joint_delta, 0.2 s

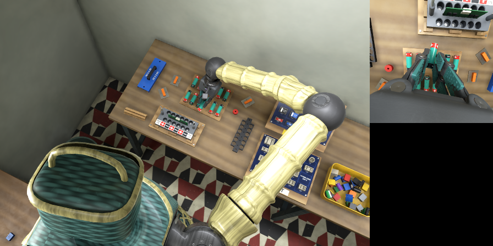R joints 100 27 53 100 109 58 -100, 680 -56 907, -20 7 -98, 32 95 0, 17. Torso joints 786. Base. Camera 64 -168 2269, 33 11 -94, 34 -94 1

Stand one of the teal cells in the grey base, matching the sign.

R552488462586403449664483 B500500500
